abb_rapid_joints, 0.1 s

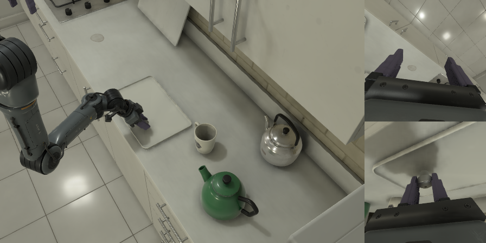R joints -12 1 -5 95 41 -55 9, 413 -338 41, 37 -34 -87, 68 74 0, 30. L joints 112 42 -120 102 -72 13 147, 498 263 361, 0 0 -100, 0 100 0, 94. Torso joints 772. Base. Camera -327 -910 1215, 55 29 -78, 47 -88 0
T_ROB_R: MoveAbsJ [-12.2,1.0,-5.4,94.9,40.8,-54.6,8.8], vmax, fine, tool0;
T_ROB_R: g_MoveTo 30.2;
T_ROB_L: MoveAbsJ [112.4,41.9,-120.4,101.6,-72.1,13.2,147.4], vmax, fine, tool0;
T_ROB_L: g_MoveTo 94.0;
Set_torso [772.2];
Set_base [0.0,0.0,0.0];

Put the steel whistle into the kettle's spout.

T_ROB_R: MoveAbsJ [-15.0,5.6,-5.4,102.1,42.0,-60.1,3.2], vmax, fine, tool0;
T_ROB_R: g_MoveTo 0.0;
T_ROB_L: MoveAbsJ [112.4,41.9,-120.3,101.7,-72.0,13.2,147.5], vmax, fine, tool0;
Set_base [0.0,-0.1,0.0];
